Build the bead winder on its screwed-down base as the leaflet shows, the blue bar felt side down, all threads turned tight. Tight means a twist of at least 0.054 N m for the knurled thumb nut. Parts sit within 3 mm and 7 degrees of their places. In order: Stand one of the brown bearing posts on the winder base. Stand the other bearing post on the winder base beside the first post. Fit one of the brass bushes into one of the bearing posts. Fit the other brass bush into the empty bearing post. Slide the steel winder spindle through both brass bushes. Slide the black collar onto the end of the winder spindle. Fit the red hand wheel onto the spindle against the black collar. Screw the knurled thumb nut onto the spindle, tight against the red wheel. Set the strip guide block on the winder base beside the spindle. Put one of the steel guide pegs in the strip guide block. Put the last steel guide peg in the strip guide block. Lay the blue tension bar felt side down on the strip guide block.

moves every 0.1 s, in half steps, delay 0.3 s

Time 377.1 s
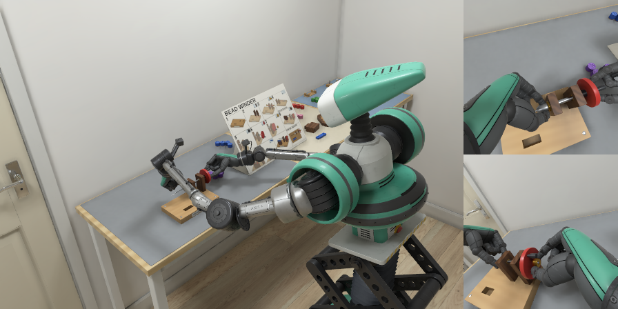C530 R465727604434547442431494573007t515530624i516562626m506543574r490540565l479540559e598713603 L443725583557581514565466432003t515467624i516442626m507455563r490457555l478458551e484696496

R505498498555500550500t501502500i499502500
R509498496581502576500t501504499i500499500
R509498492590502585500t501509498i501494499m500500498r500500499l501500499
R508500492569500568500t501511497i501490498m500500497r500500497l501500497
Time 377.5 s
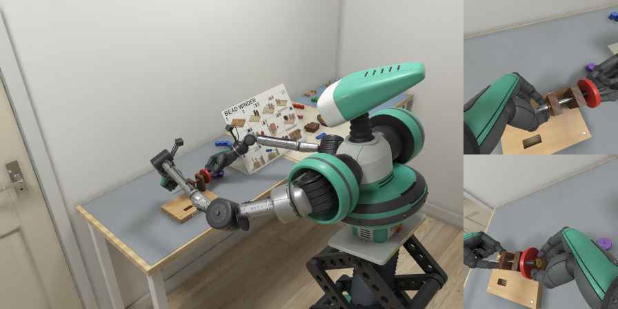C530 R465726604446545429435531569013t514527625i515565625m506543575r490540566l478539560e590706604 L443725583557581514565466432003t515467624i516442626m507455563r490457555l478458551e484696496

R506502493538500538500t501511497i501491497m500500497
R501500502494500496500i501492498m500500497r500500497
R495500504451500454500t500507498i501494498m500500497r500500497l501500498e483494496
R493498505422500427500t500504499i501497499m500500497l500500498
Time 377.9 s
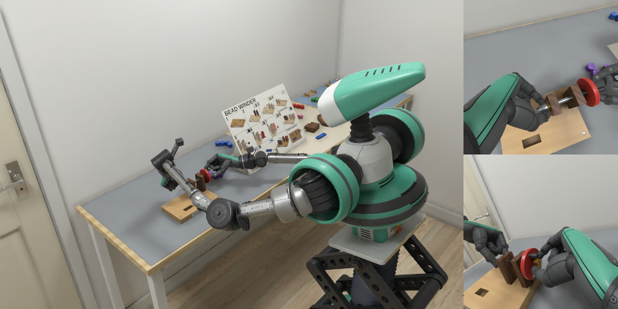C530 R465727604423544454437458565005t515532623i516561625m506543573r490540565l479539559e601716603 L443725583557581514565466432003t515467624i516442626m507455563r490457555l478458551e484696496

R492502506414500418500t499503500i500498500m500500497r500500497l500500498
R495502504431498432500t500504500i500499500m500500497r499501498l500501498
R498500501464498463500t501506499i500498500m500500497
Rt502507498i501497499r500501498
